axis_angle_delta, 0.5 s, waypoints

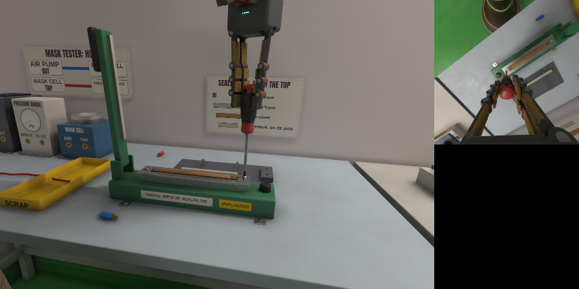R 446 -396 253, 1 0 -100, 70 71 1, 31. Base. Camera -34 -313 296, 96 -4 -29, -4 -100 3

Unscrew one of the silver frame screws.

position: -0.1 -0.5 -0.3; rotation: -0.01 0.00 1.00 67.7; gripper: 0.0
base: 0.0 0.0 0.0
